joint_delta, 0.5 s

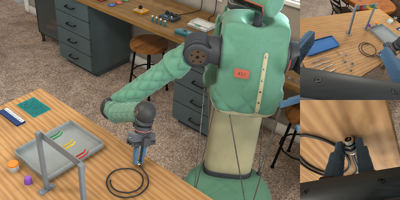R joints -4 48 11 139 -134 109 168, 526 -446 823, 34 -8 -94, -60 75 -28, 19. L joints 62 32 -28 114 -87 65 -7, 730 44 1253, 25 -93 -26, -96 -26 0, 110. Torso joints 569. Camera 1790 -261 1978, -82 -9 -56, -13 99 2

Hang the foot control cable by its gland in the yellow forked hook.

R559593440523485526410481 L500500501501500500501500
